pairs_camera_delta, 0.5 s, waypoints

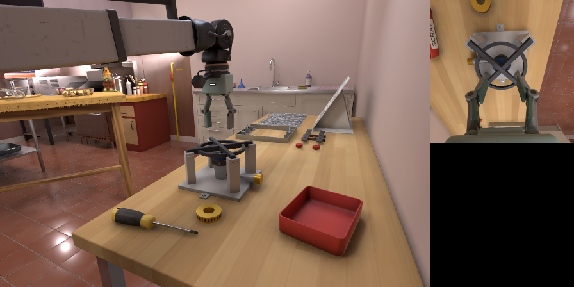R 11 -55 663, 5 96 29, -89 -9 45, 58. Base. Camera 311, -4 -96 -28

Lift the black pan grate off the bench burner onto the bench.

position x=+4 y=+58 z=+16 | base forward=+0 left=+0 turn_left=+0.0
